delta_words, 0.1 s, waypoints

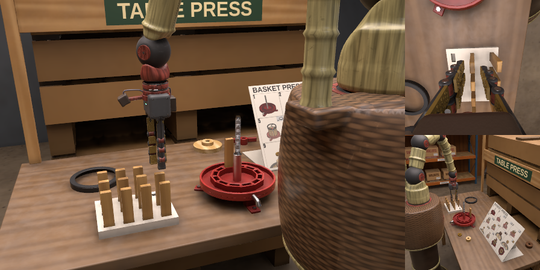R -119 371 899, 0 100 0, 32 0 -95, 30. Base. Camera 526, -1 32 95, 100 2 0

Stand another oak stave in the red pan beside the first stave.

R down 4 tipaway 0 B501500500
